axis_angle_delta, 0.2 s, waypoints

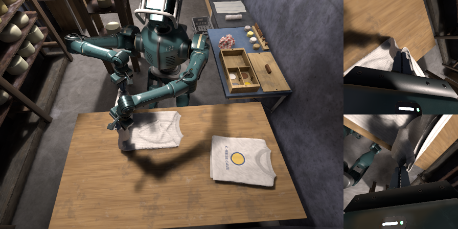R 360 -155 304, 6 -21 -98, 90 -42 15, 4. L 588 -88 285, 13 -41 -90, -46 -83 31, 2. Base. Camera 907 297 1060, -50 -16 -85, -26 97 -3

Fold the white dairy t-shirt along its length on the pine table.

right position: -0.6 2.0 -0.5; rotation: -0.85 -0.52 -0.03 1.4; gripper: 0.6
left position: -0.5 1.8 -0.5; rotation: -1.00 -0.02 -0.02 1.0; gripper: 0.0
base: 0.0 0.0 0.0
